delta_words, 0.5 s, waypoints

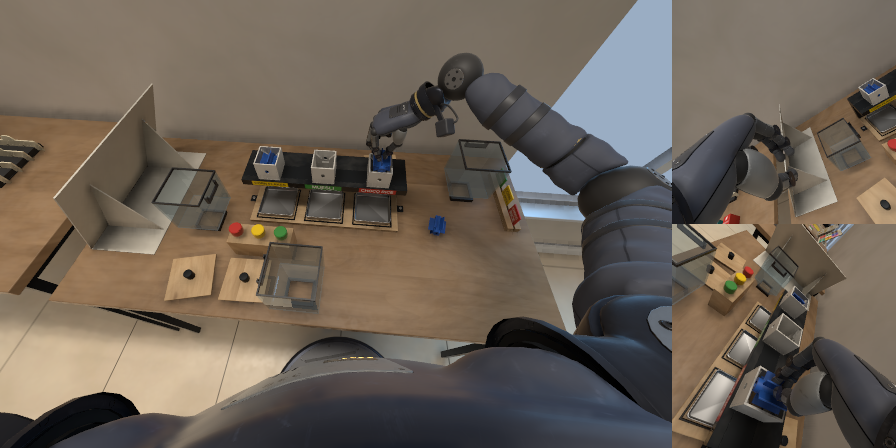R 115 434 469, 1 100 8, -99 -1 16, 0, tips 15 41 124, 24 52 126, 6 53 125, -10 43 56, -20 38 54. L -460 229 210, 0 97 25, -1 25 -97, 16, tips 15 -31 124, 24 -62 125, 7 -62 125, -9 -40 66, -21 -39 60. Base. Camera 1406, 0 85 52, 100 0 0

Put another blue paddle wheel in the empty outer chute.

R down 10 away 5 tipnear 7 tipleft 1t506536478i494479489m499483489r500499500l501500500 L right 0t499501500i500500500m500499500r500500500l500500499 B500500500
